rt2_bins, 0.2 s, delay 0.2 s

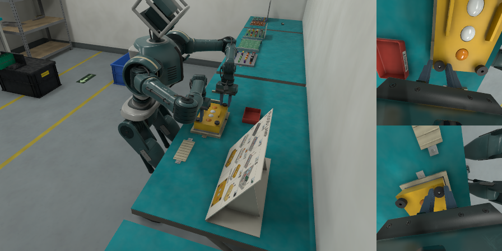R 280 -96 76, 1 0 -100, -100 8 -1, 24. L 380 95 78, 0 -2 -100, -99 12 0, 33. Base. Camera 583 -1194 826, -25 78 -57, 95 32 2

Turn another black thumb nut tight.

0 128 128 128 129 128 44 207 128 128 127 128 127 70 207 128 128 128
